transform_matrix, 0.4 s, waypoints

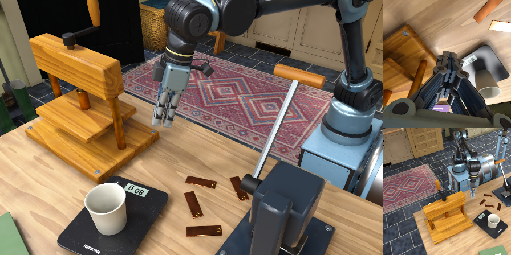R 538 825 156, 15 23 -96, -76 65 4, 0. Camera 76 1281 621, 50 -62 -61, -78 -63 0
matrix: -0.637 -0.757 0.149 0.538 -0.722 0.653 0.230 0.825 -0.272 0.039 -0.962 0.156; gripper: 0.000

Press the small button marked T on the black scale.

matrix: -0.411 -0.898 0.155 0.573 -0.839 0.440 0.320 0.968 -0.355 0.002 -0.935 0.117
